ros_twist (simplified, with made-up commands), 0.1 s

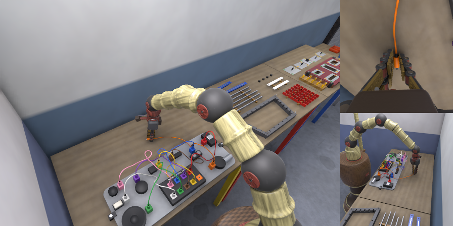R 717 191 840, 3 6 -100, -97 23 -2, 13. Base. Camera 31 411 1755, 64 -31 -70, -38 -92 6

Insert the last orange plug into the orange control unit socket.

twist: {linear: {x: -0.003, y: 0.009, z: 0.098}, angular: {x: -0.03, y: -0.04, z: 0.18}}
gripper: {position: 0.012}
cmd_vel: {linear: {x: 0.000, y: 0.000}, angular: {z: 0.00}}
